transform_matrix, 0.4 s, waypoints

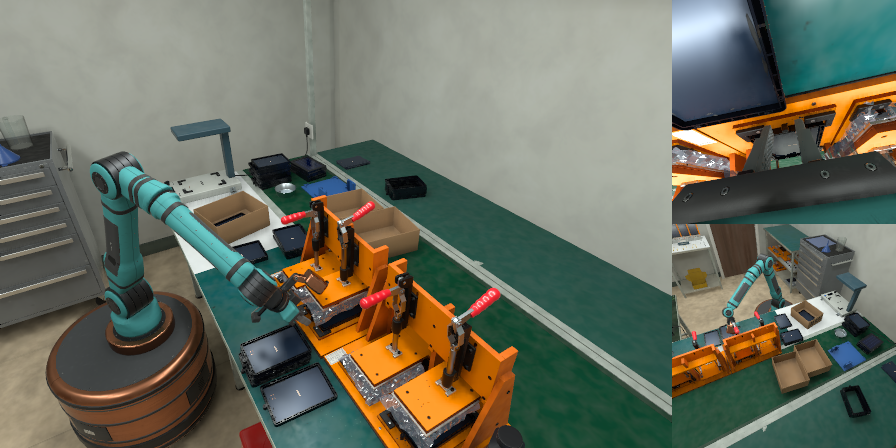R 531 -608 50, 57 1 -82, -2 100 0, 30. Base. Camera 168 -1445 967, 42 73 -54, 86 -51 -1
matrix: -0.818 -0.018 0.575 0.531 -0.013 1.000 0.012 -0.608 -0.575 0.002 -0.818 0.050; gripper: 0.030
base: 0.000 0.000 0.000

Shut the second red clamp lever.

matrix: -0.822 -0.015 0.569 0.491 -0.013 1.000 0.006 -0.609 -0.569 -0.002 -0.822 0.148; gripper: 0.045
